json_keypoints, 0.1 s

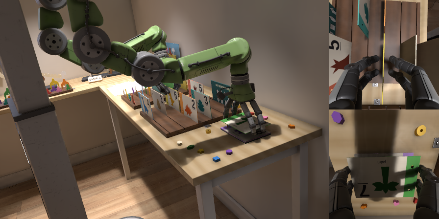R 503 -309 17, 0 0 -100, 15 99 0, 126, tips 18 -80 143, 18 80 143, -18 80 143, -18 -80 143. L 460 86 83, -7 -34 -94, -99 14 2, 22, tips 18 19 146, 18 -19 147, -18 -19 146, -18 18 146. Base. Camera -174 -1024 454, 44 83 -34, 85 -51 -16
{"right": {"points": [503.3, -308.5, 136.6, 492.1, -381.0, 16.8, 513.4, -236.4, 16.5], "thumb": [18.5, -79.9, 143.0], "index": [18.4, 80.1, 142.8], "middle": [-18.4, 80.3, 142.8], "ring": [-18.4, -80.5, 142.6]}, "left": {"points": [467.8, 127.1, 195.3, 438.9, 89.3, 83.2, 480.2, 83.6, 82.3], "thumb": [18.4, 18.6, 146.3], "index": [18.4, -19.1, 146.6], "middle": [-18.4, -19.1, 146.3], "ring": [-18.4, 18.2, 146.0]}, "base": [0.0, 0.0, 0.000]}

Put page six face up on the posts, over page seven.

{"right": {"points": [502.5, -308.2, 137.0, 491.5, -380.7, 17.2, 512.7, -236.2, 16.8], "thumb": [18.5, -65.9, 148.0], "index": [18.4, 64.1, 148.8], "middle": [-18.4, 61.3, 149.8], "ring": [-18.4, -62.1, 149.4]}, "left": {"points": [466.9, 127.2, 195.9, 438.0, 89.5, 83.8, 479.5, 83.7, 82.9], "thumb": [18.4, 18.4, 146.2], "index": [18.4, -18.3, 146.5], "middle": [-18.4, -19.8, 146.6], "ring": [-18.4, 18.3, 146.0]}, "base": [-0.1, -0.1, 0.000]}
